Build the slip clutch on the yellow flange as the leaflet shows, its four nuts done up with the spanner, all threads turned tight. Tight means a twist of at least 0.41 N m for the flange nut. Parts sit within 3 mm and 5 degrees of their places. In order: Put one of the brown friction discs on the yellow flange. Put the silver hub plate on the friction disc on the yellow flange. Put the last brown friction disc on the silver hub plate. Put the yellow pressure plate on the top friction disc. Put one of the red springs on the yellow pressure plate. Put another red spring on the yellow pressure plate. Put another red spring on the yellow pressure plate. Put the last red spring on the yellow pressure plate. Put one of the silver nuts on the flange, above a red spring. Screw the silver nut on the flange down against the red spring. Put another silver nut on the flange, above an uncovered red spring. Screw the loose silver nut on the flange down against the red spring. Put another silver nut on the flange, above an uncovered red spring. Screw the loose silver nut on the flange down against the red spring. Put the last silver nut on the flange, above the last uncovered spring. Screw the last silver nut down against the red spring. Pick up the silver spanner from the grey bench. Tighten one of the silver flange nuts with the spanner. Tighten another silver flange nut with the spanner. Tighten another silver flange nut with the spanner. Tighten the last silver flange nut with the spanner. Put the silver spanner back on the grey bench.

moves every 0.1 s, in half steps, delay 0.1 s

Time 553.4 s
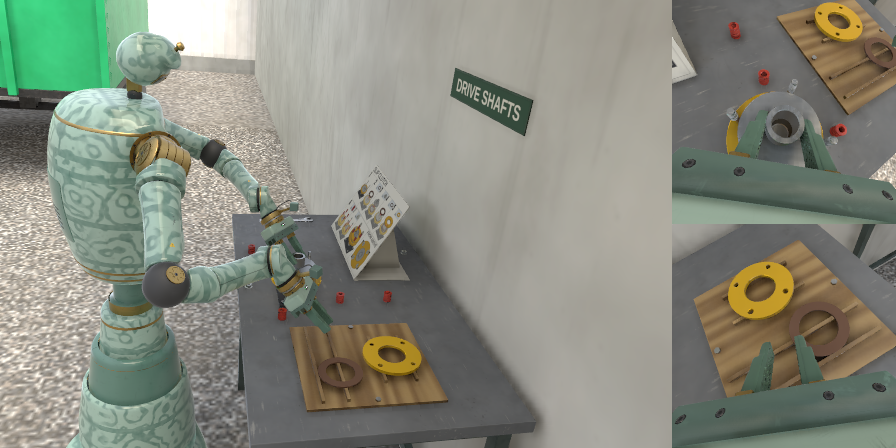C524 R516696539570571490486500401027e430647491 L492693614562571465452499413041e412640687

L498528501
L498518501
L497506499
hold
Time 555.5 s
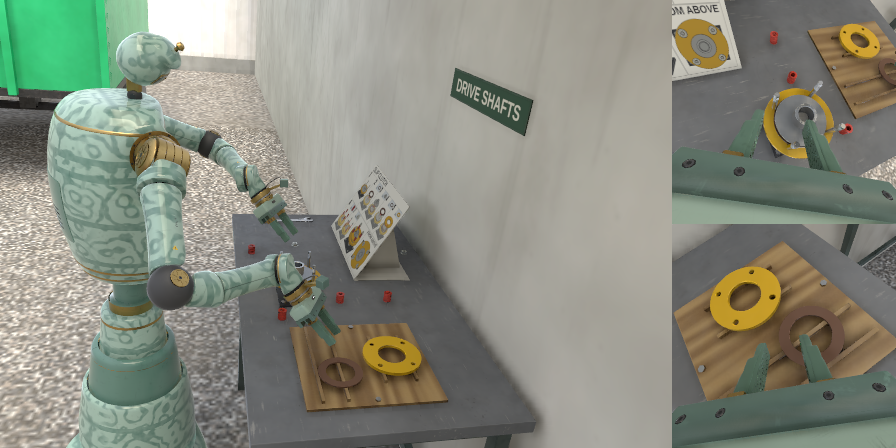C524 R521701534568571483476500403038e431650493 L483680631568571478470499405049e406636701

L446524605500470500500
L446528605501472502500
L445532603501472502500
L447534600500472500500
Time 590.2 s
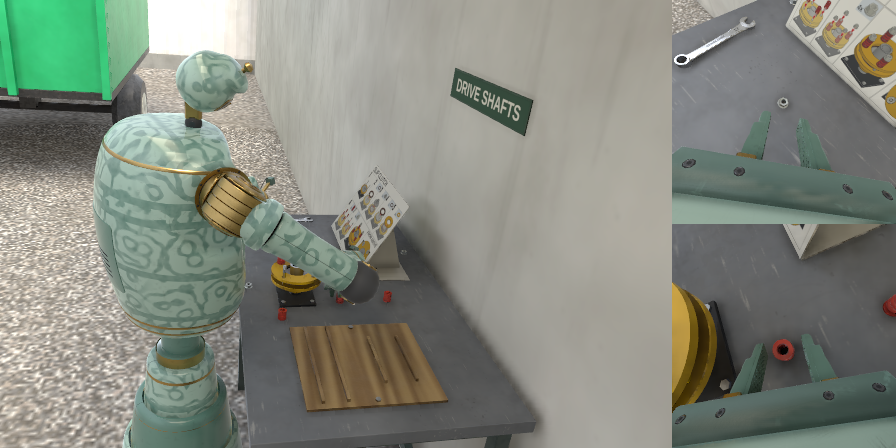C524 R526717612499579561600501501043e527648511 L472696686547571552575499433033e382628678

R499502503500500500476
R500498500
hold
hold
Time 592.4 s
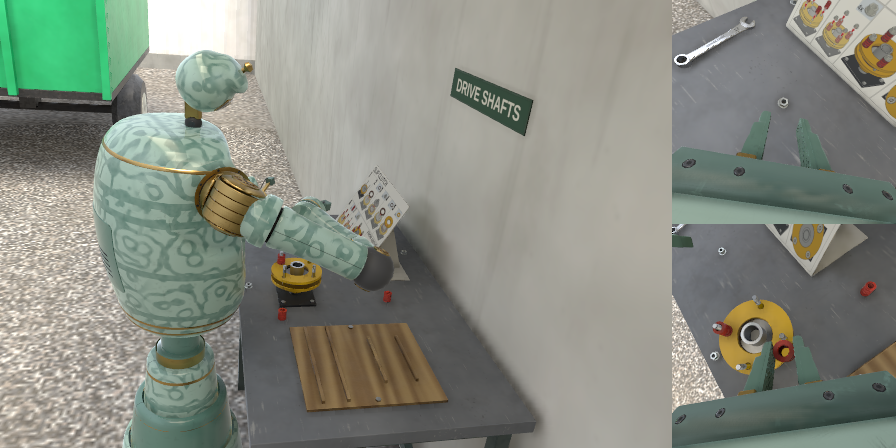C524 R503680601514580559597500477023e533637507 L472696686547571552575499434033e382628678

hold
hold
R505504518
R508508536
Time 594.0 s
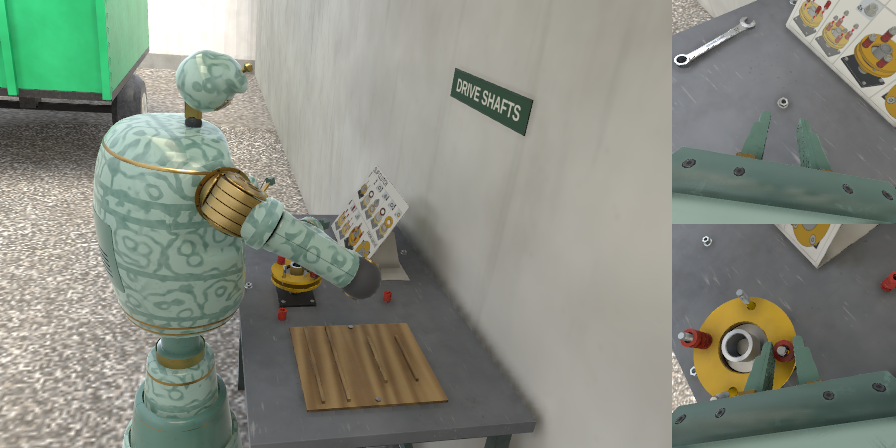C524 R504696608515580559597500476023e528646512 L472696686547571552575499433033e382628678

hold
R499500498498500501510
hold
hold
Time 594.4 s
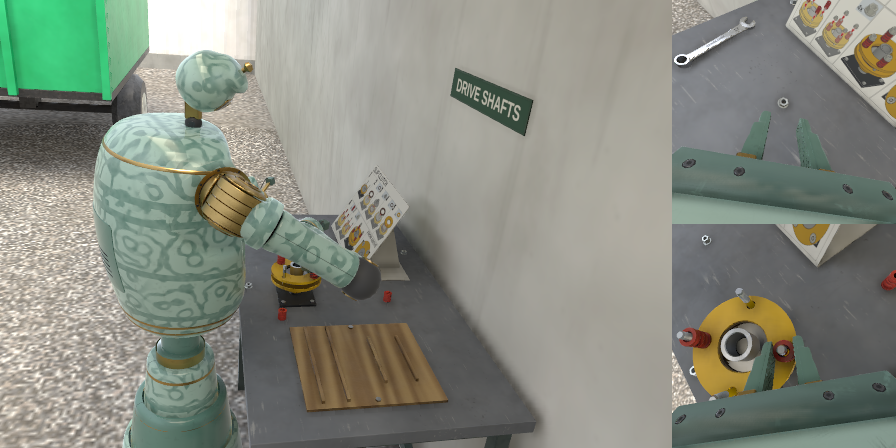C524 R504697608514580558597500476033e528646512 L472696686547571552575499434033e382628678

hold
R500484500
R500458500
R503442501502502499500
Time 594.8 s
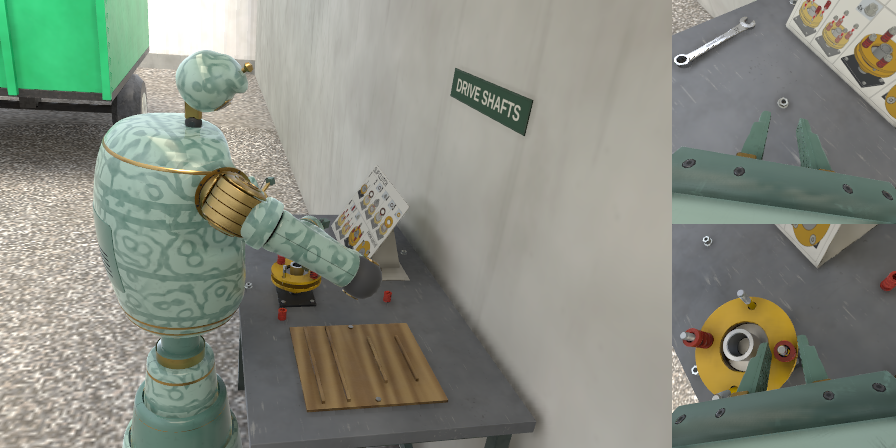C524 R504694608514580558597500476033e529645512 L472696686547571552575499433033e382628678

R507438500502504499500
R520450501503508501511
R536466502503512501500e507488495
R557484505503518498500
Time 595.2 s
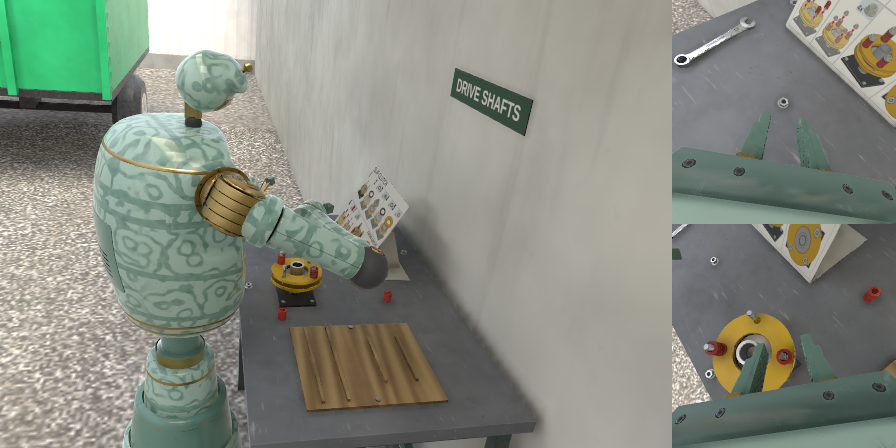C524 R507683608517579559596501472044e531639512 L472696686547571552575499433033e382628678

R578504507505522497500
R594520510506524498500
R603532509508526497500
R605538508507526495500
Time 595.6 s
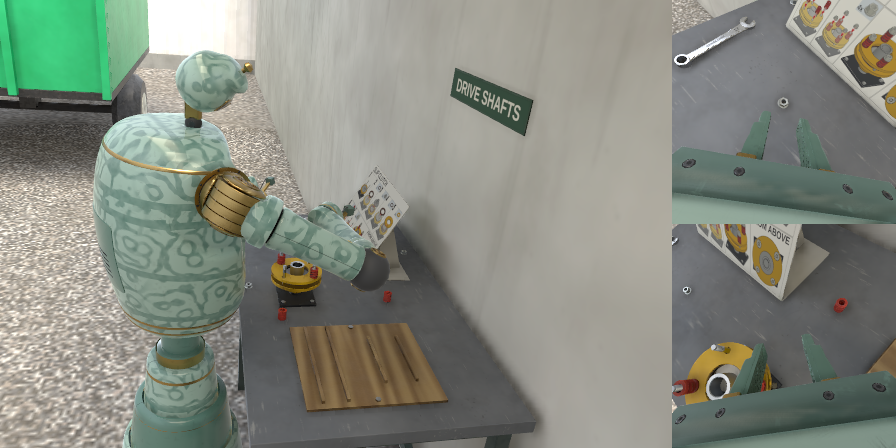C524 R525684611527577558590501456044e532639510 L472696686547571552575499433033e382628678

R604544506507526495500
R599546507507526495500
R594548506507524495500
R577548505504522495500
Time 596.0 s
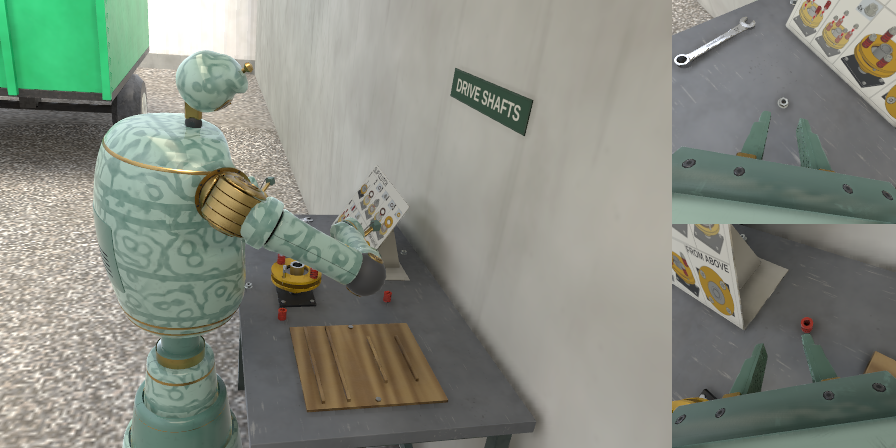C524 R547694613541573555580501440044e530642511 L472696686547571552575499434033e382628678

R556546503504520495500
R530532501503514498500
R512514499502506499500
hold
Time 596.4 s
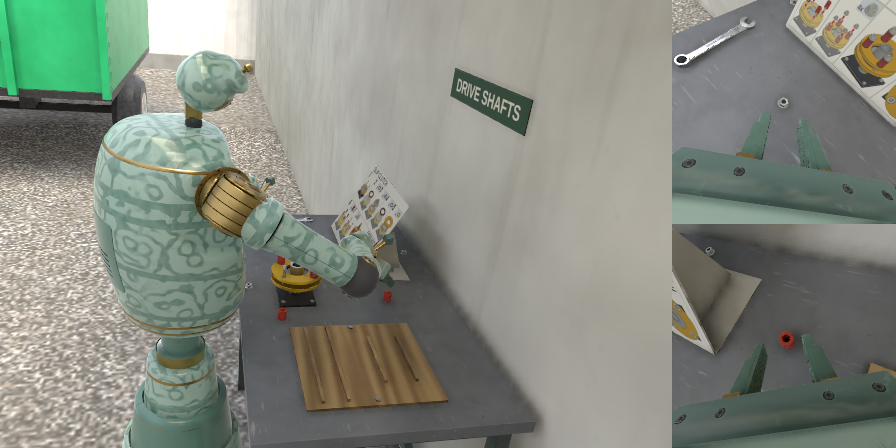C524 R558702613548571551572501430044e527647515 L472696686547571552575499434033e382628678

hold
R506520508501500497500
R513540515
R515550519
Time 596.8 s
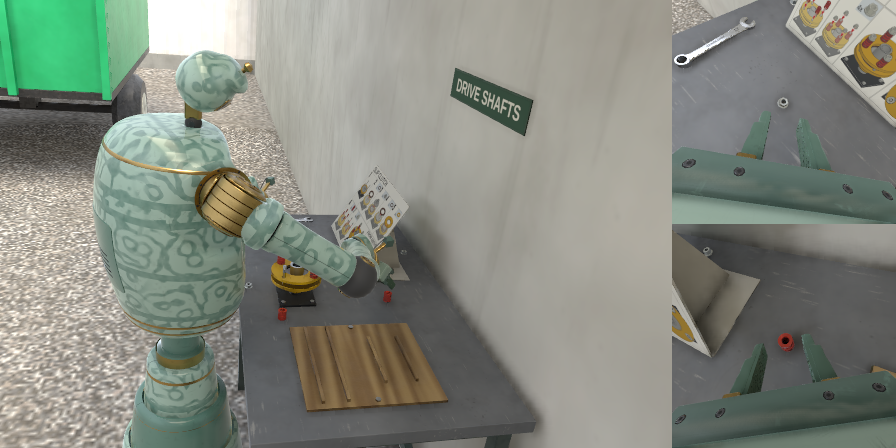C524 R559705614549570551572501430044e526647516 L472696686547571552575499434033e382628678

R515548519
R513538515
R510528510
R507522507
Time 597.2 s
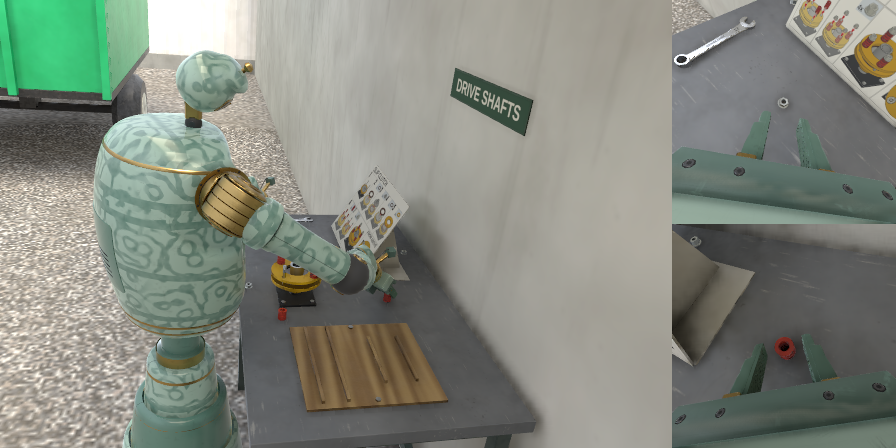C524 R562715618549570551572500430044e523650523 L472696686547571552575499434033e382628678

R506518505
R502510503
R500502500500500500475
hold
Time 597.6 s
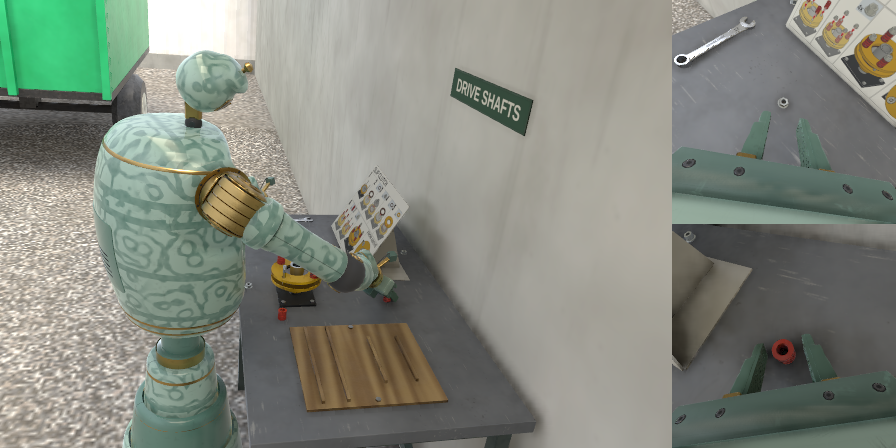C524 R563718619549570551572500430044e521651526 L472696686547571552575499433033e382628678

hold
hold
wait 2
R499476498
R496452501
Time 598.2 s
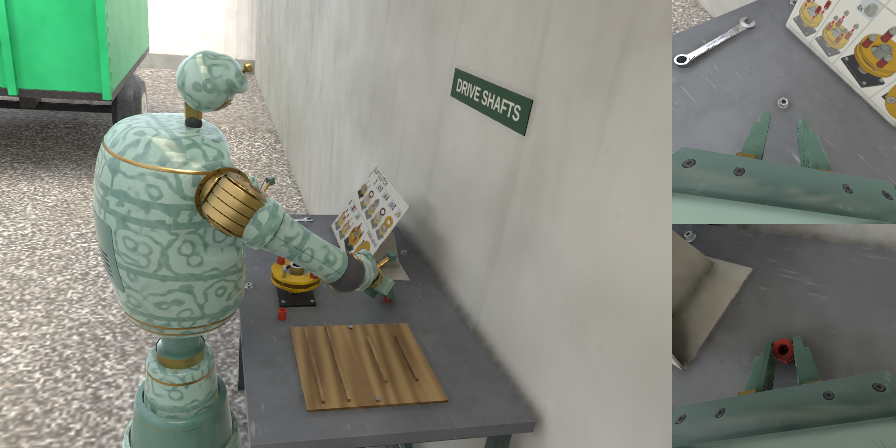C524 R563718619549570551572500430023e521651526 L472696686547571552575499433033e382628678

R485440503498494501500
R468436507498486501500
R441430509497482502500
R415426510495480503500
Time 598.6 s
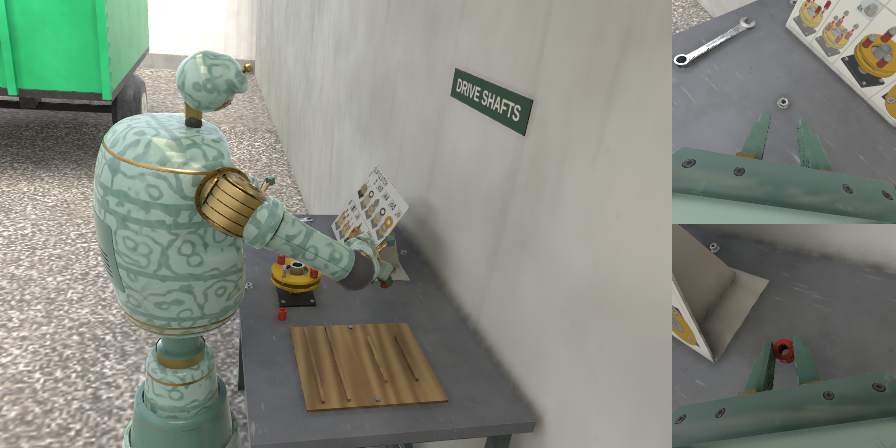C524 R558705620546571554576500435023e525647522 L472696686547571552575499433033e382628678

R399428509495478503500
R392432506495478503500
R387436502497478502500
R386442501498478501500
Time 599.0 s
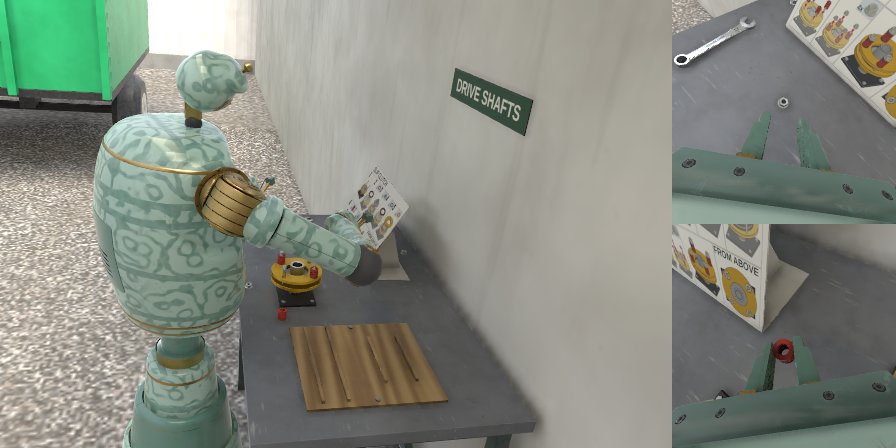C524 R536689622535574558585500448023e529642519 L472696686547571552575499433033e382628678

R384448500501478502500
R384456500504476499500
R386470501506476498500
R396486501506476498500
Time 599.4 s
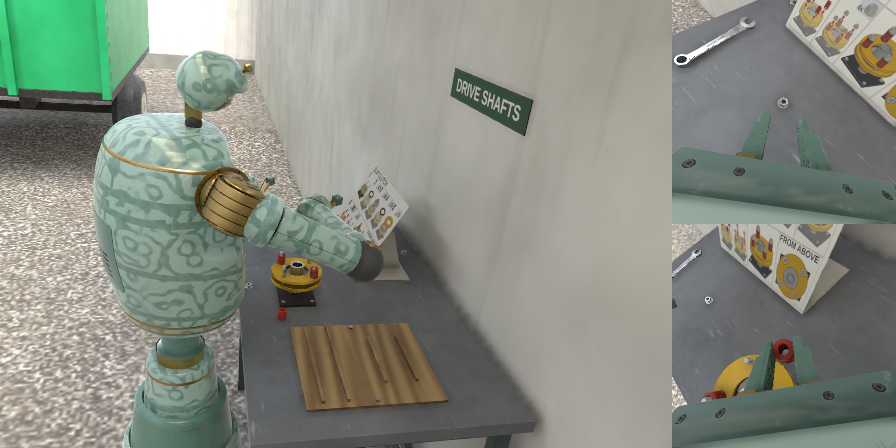C524 R512679621525572564593500463023e530640521 L472696686547571552575499433033e382628678

R425506503504480499500
R457522505502486499500
R480518502500492500500
hold
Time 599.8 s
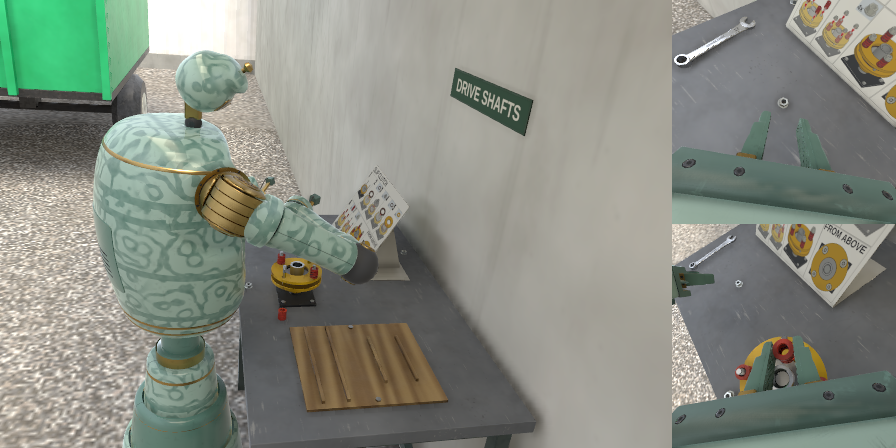C524 R498681622518571568597499475023e527643523 L472696686547571552575499433033e382628678

R499500498
hold
R502500503
R506502520
R509506535501500502500
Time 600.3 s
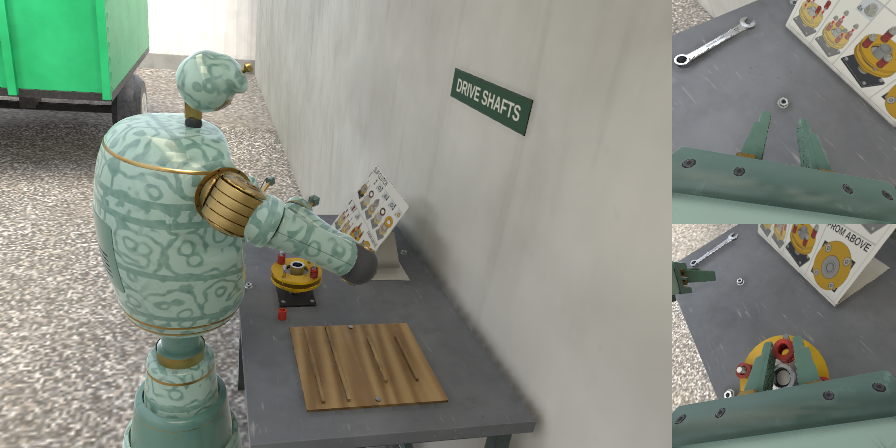C524 R497681622517571569597500476023e527643524 L472696686547571552575499433033e382628678

R509512535
R508518529
R504520517
R501518504
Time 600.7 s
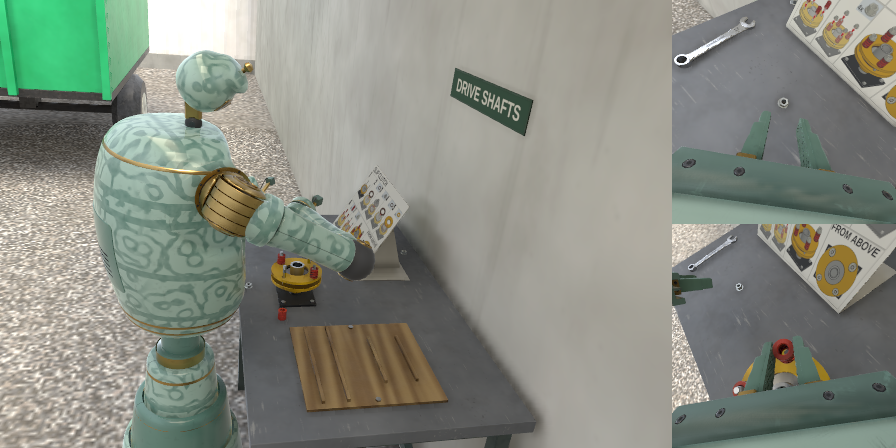C524 R499684629517571569597501476023e525643528 L472696686547571552575499434033e382628678

R501518497
R499520498
R500530500
R499538498
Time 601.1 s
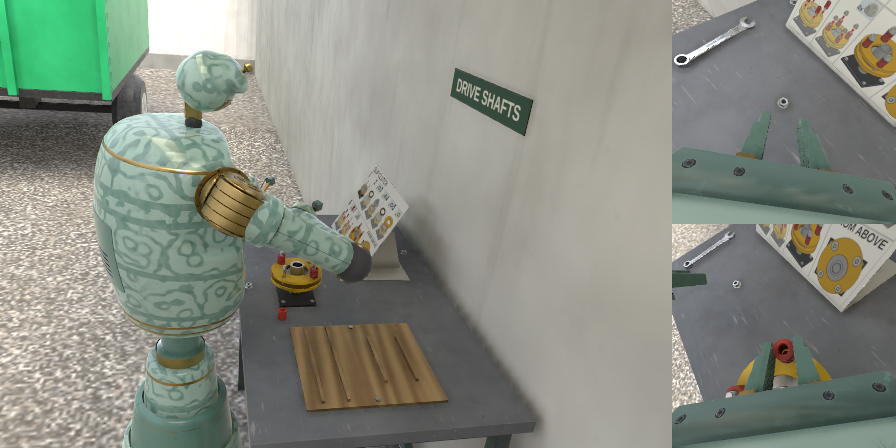C524 R500689630517571569597500476023e524645528 L472696686547571552575499433033e382628678

R499534498
R499526498
R499514498
hold
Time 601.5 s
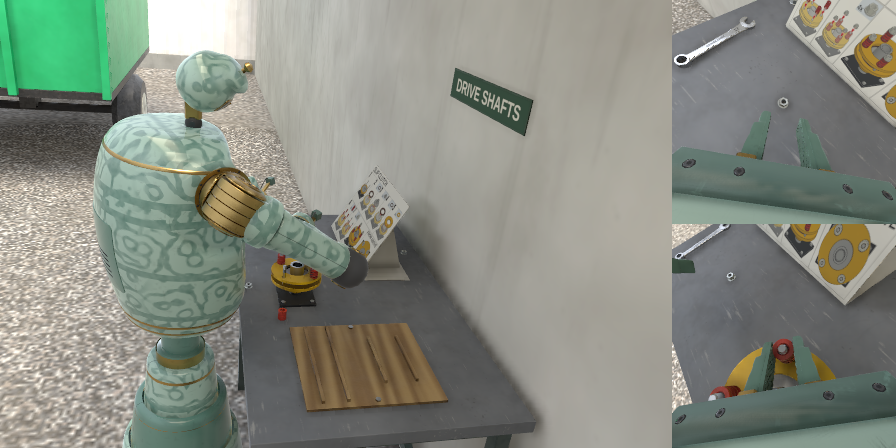C524 R500696630517571569597500476023e522649528 L472696686547571552575499433033e382628678

hold
R500500500500500500510
hold
hold
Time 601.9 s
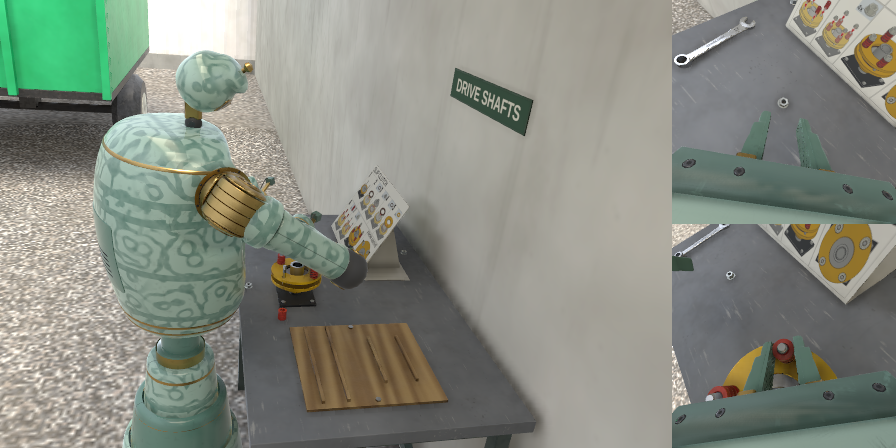C524 R500696630517571569597500476033e522649527 L472696686547571552575499433033e382628678

hold
R500482500e499498498
R500454500
R497436495500496500500
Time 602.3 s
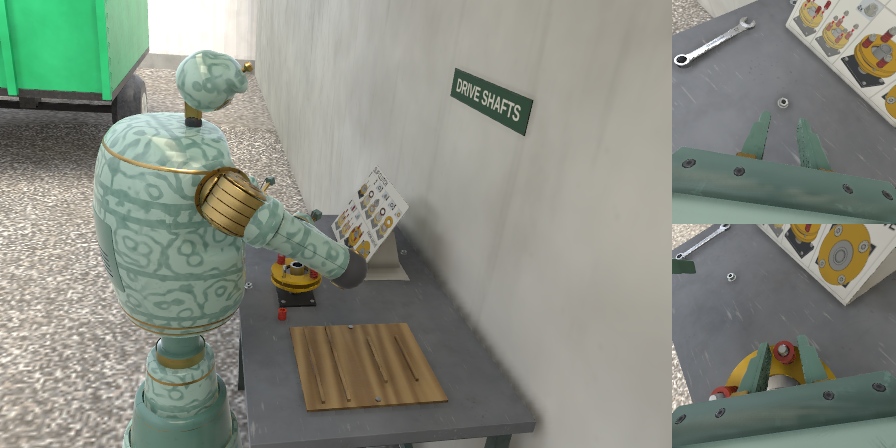C524 R500694630517571569597501476033e522649527 L472696686547571552575499433033e382628678

R493432490500488500500
R486436476500474500511
R475444454500456500500
R472460427500446500500
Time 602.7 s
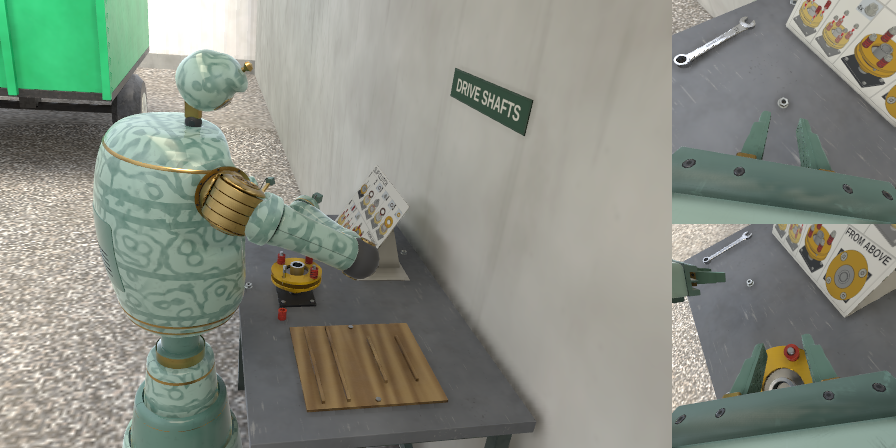C524 R497680626507570571600500490044e527641525 L472696686547571552575499433033e382628678

R473478407501442502500
R476500395501452502500e525468398
R482522389500472500500e506496396
R484544392498488501500
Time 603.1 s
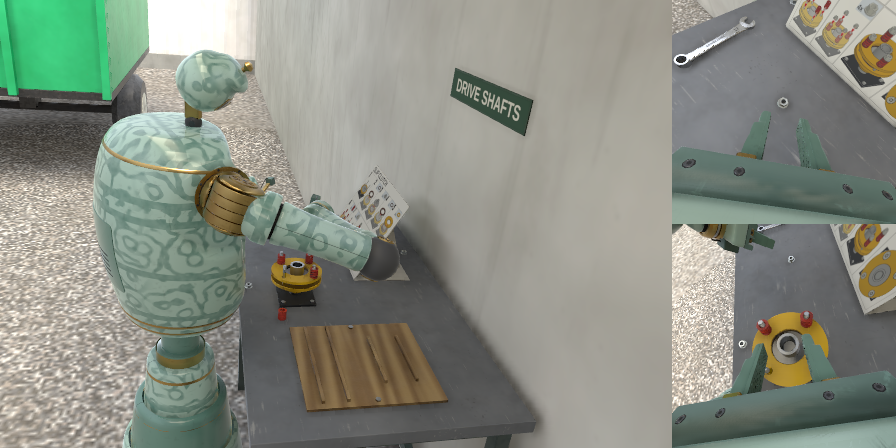C524 R492677606482570569597500526044e535630507 L472696686547571552575499433033e382628678

R484560399498500501500
R483572408498506501500
R479580417500506500500
R479576434500502500500
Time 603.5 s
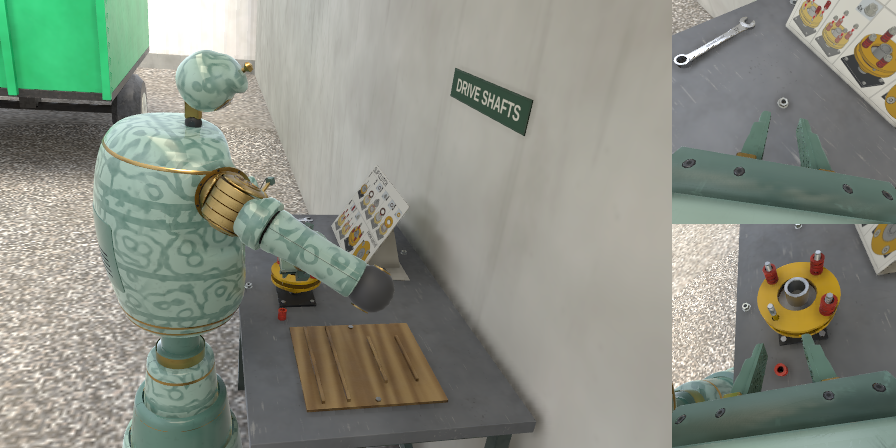C524 R489690585482570569597500526044e532636486 L472696686547571552575499433033e382628678

R481566455500496500500
R487546475
R493520490
hold
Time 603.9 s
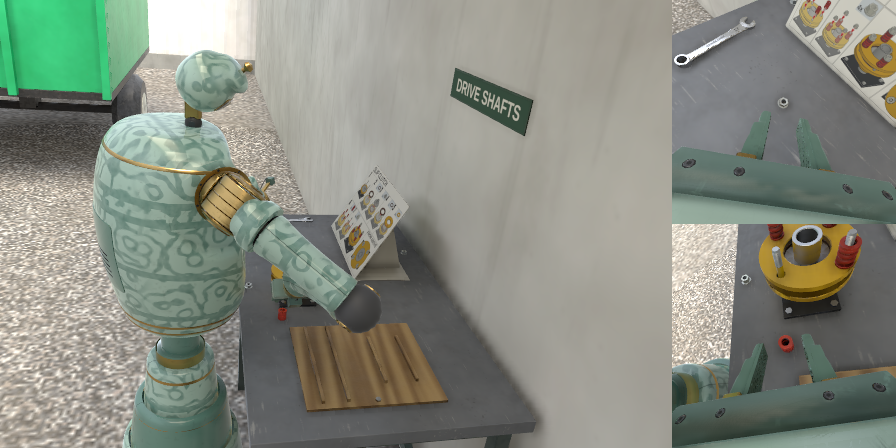C524 R486702576481570569596500527044e526642476 L472696686547571552575499433033e382628678

R500500500
hold
R498510504
R495530513
R492544520
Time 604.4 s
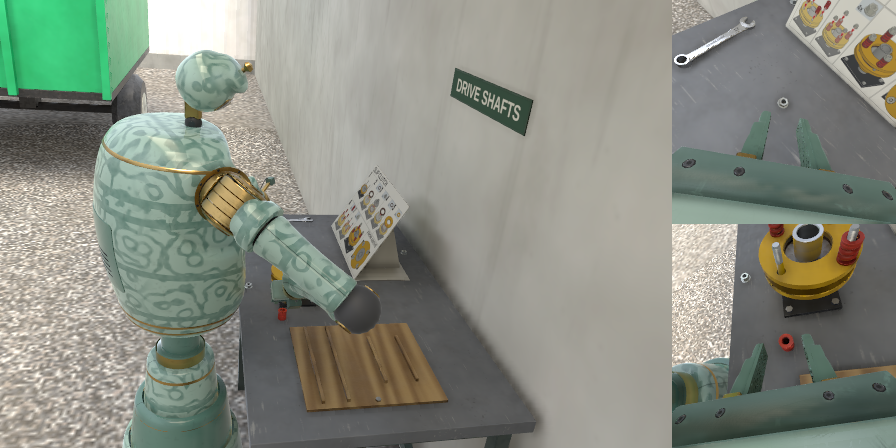C524 R486704576481570569596500527044e525643476 L472696686547571552575499433033e382628678

R493548522
R495544521
R494534516
R496524512
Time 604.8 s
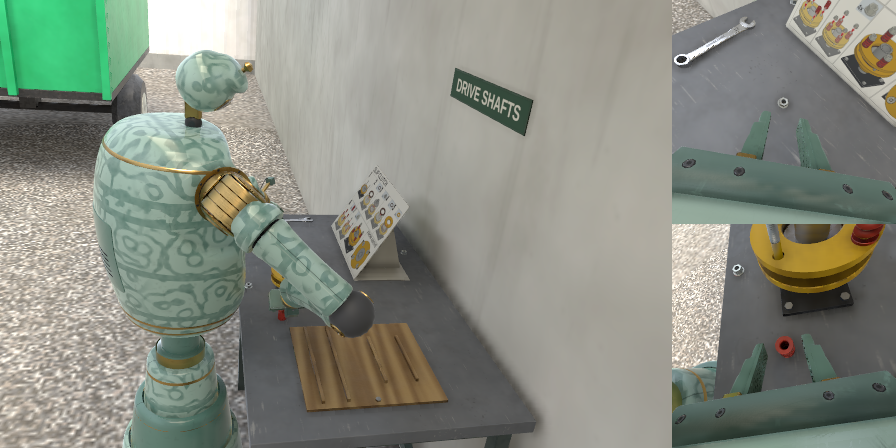C524 R485713581481570569596500527044e523650482 L472696686547571552575499433033e382628678

R497518509
R497514507
hold
R500500500500500500476
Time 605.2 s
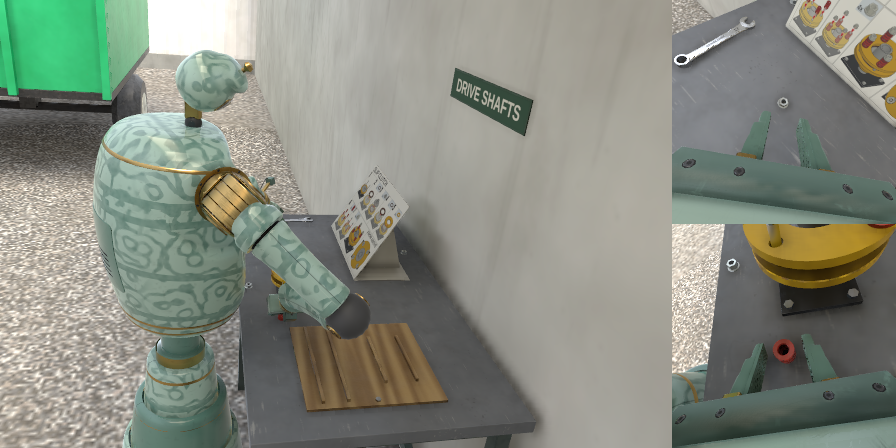C524 R484718583481570569596500527044e522653485 L472696686547571552575499433033e382628678

hold
hold
hold
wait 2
R500480500e502494496
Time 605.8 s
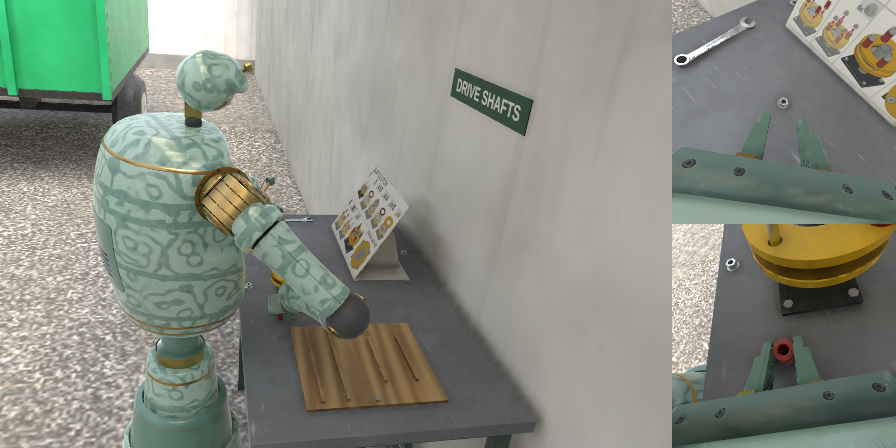C524 R484718583481570568596500527023e522653485 L472696686547571552575499433033e382628678

R500460500e508486494
R496448501500498500500e512482496
R491440504500496500500
R486424507500490500500
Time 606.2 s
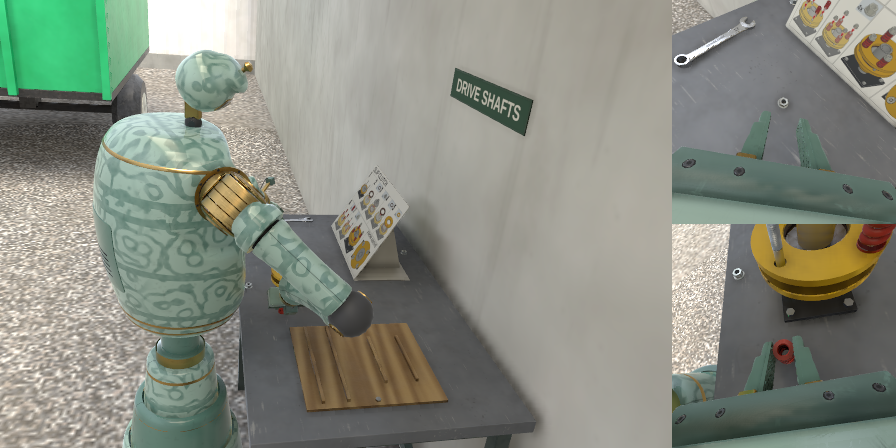C524 R484711583481570568596500528023e523650484 L472696686547571552575499433033e382628678

R485410510500486500500
R495406518500490500500
R509408528
R516422537501506502500
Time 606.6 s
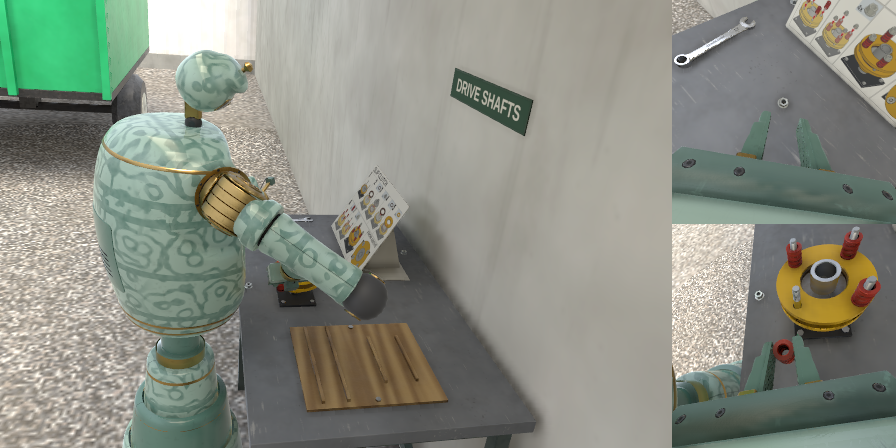C524 R481693586476570567594500534023e530641488 L472696686547571552575499434033e382628678

R516444545501512502500
R508470540500510500500
R504492531500506500500
R501500516500504500500
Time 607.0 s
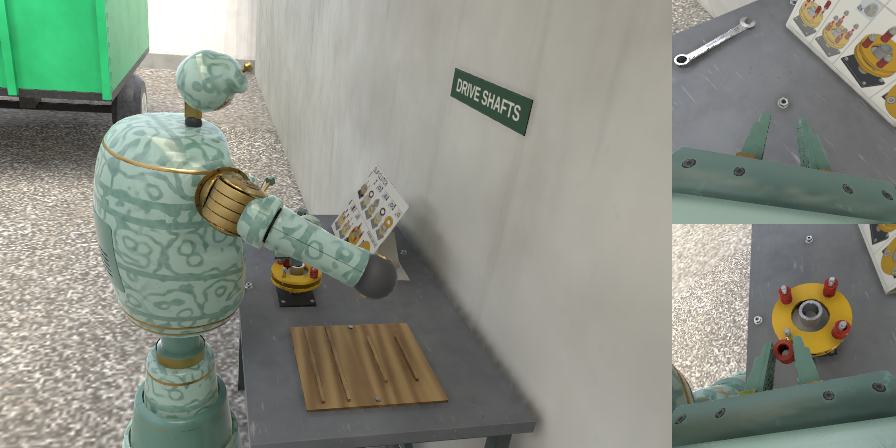C524 R484681594479570568596500529023e534635496 L472696686547571552575499434033e382628678

hold
hold
R494504519
R489508537
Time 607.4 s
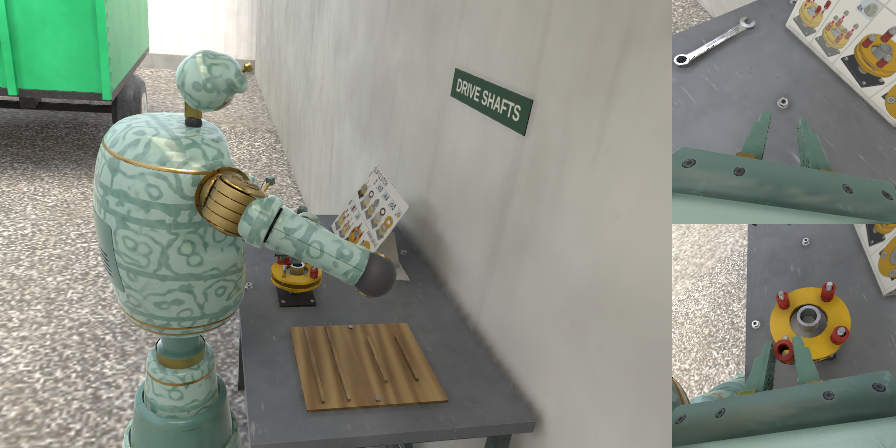C524 R484681596480570568596500527023e534636498 L472696686547571552575499433033e382628678

R490514538
R492518527e489522527
R495520513
R497520502
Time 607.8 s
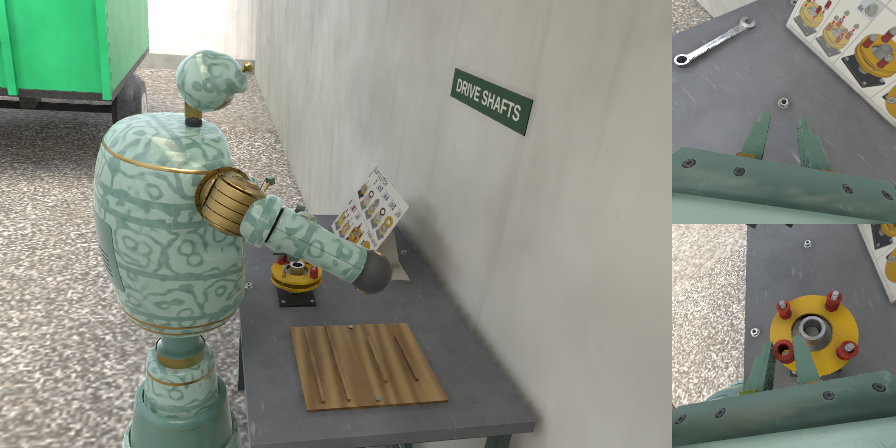C524 R482684604480570568596500528023e532639506 L472696686547571552575499434033e382628678

R499520498
R500520500
R500530500
R499538498
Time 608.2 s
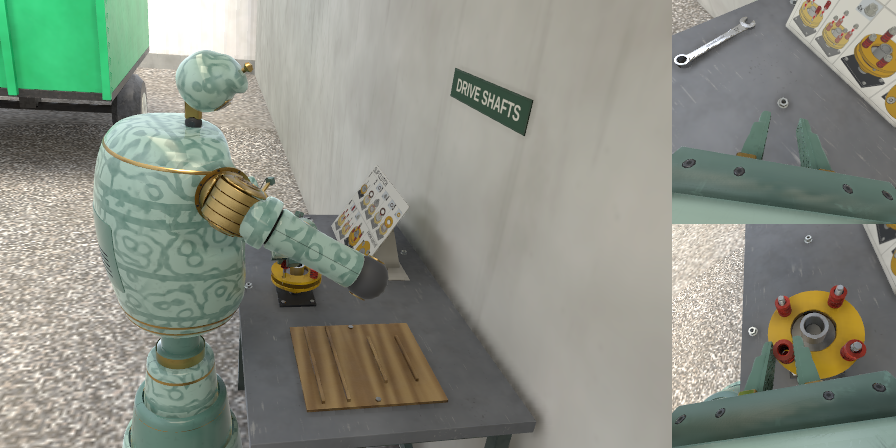C524 R482688604480570568596500528023e531642506 L472696686547571552575499433033e382628678

R499536498
R500526500
R499514498
hold
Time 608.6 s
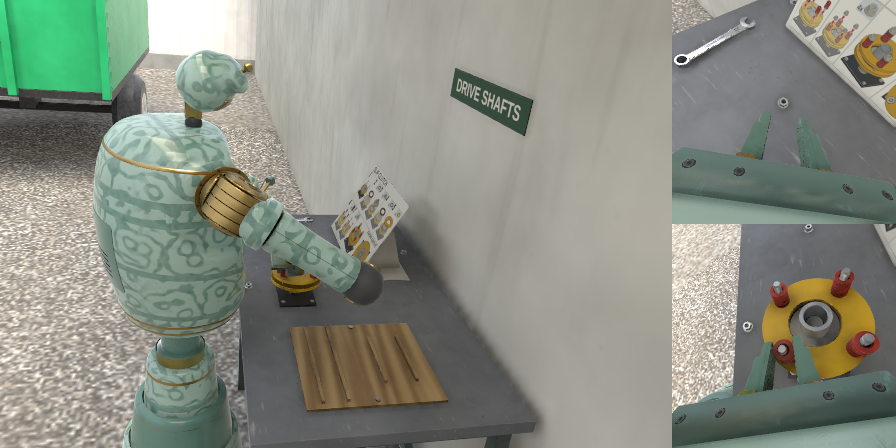C524 R482696604480570568596500528023e529646506 L472696686547571552575499433033e382628678

hold
R500500500500500500510
hold
hold
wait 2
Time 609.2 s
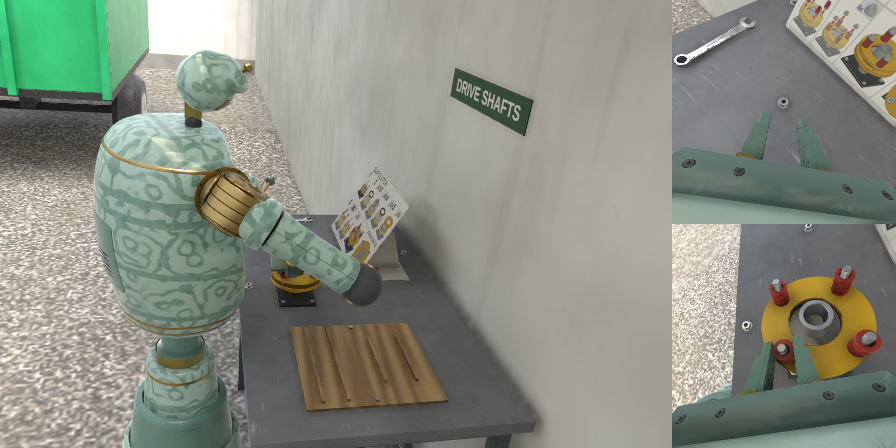C524 R482696604480570568596500528023e529646505 L472696686547571552575499433033e382628678

hold
R500494500 L503500501500498500505
R499470498 L517502510500488500500
R502446499 L532508519500480500500
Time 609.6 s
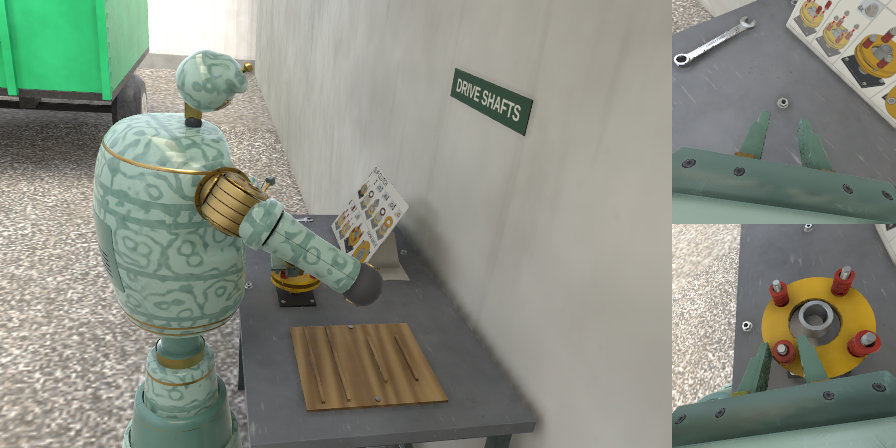C524 R482695604480570568596500528033e529646505 L472696686546571553576499435038e383629678

R509442499500506500500 L544514521500476500500
R517448496500514500500 L544520521500476500500
R540458487500526500500e503494476 L530526516500482500500
R565468477503536501500e498502455 L516526509502488499500
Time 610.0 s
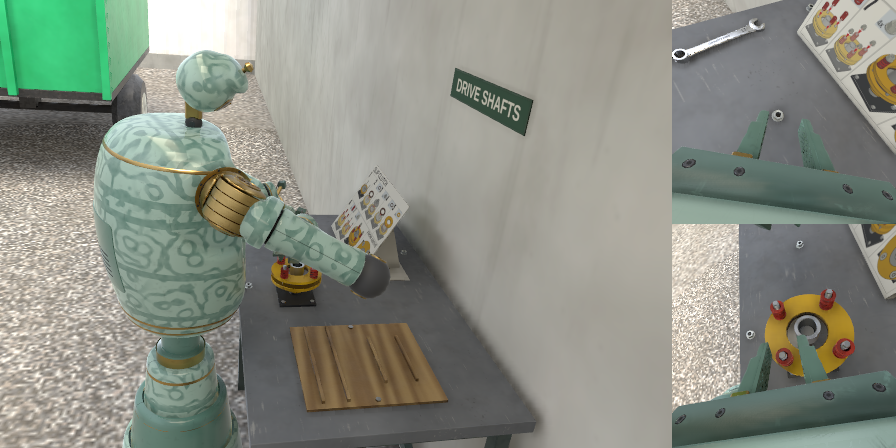C524 R485683604485570570598500520033e532640505 L481700691537571560586499449038e394635677

R588486466506544501500e493508434 L507516503502494499500
R604500453506552501500
R607512443504554499500
R603520439503554498500
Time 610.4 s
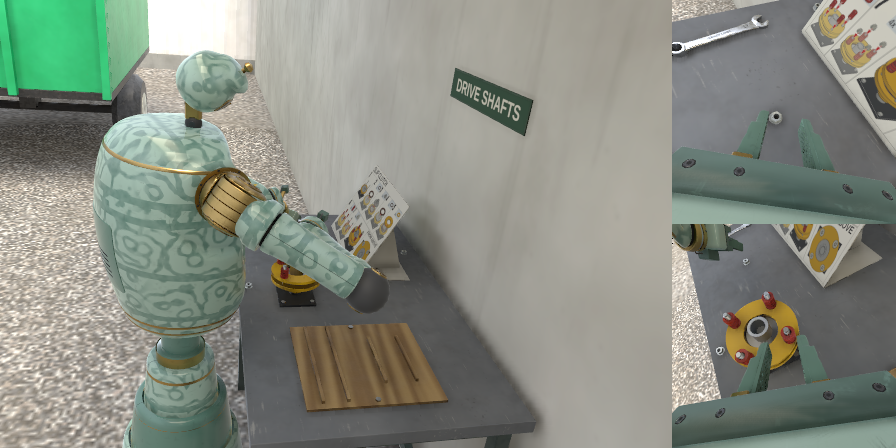C524 R505681595510568573599501486033e531641492 L483703692535571562588499452038e398639676

R600528431502554499500 L497500499
R597532426500552500500
R593532424496550501500
R590532423494548502500
